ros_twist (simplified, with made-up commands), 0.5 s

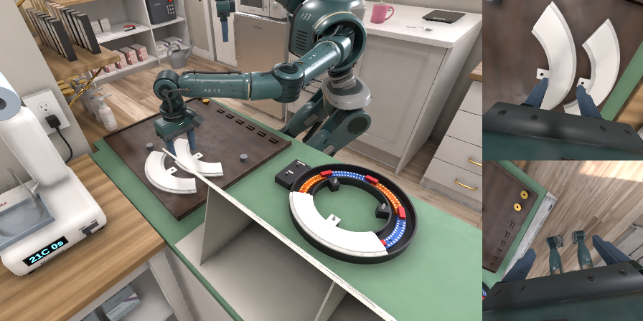R 415 -28 233, 0 0 -100, 0 -100 0, 110. L 555 491 60, 1 0 -100, 76 64 0, 55. Base. Camera 380 1133 559, 1 -76 -65, -100 4 -5

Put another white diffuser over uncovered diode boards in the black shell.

right_twist: {linear: {x: 0.000, y: 0.000, z: 0.000}, angular: {x: 0.00, y: 0.00, z: 0.00}}
right_gripper: {position: 0.110}
left_twist: {linear: {x: -0.003, y: -0.005, z: -0.035}, angular: {x: 0.00, y: 0.00, z: 0.00}}
left_gripper: {position: 0.055}
cmd_vel: {linear: {x: 0.000, y: 0.000}, angular: {z: 0.000}}
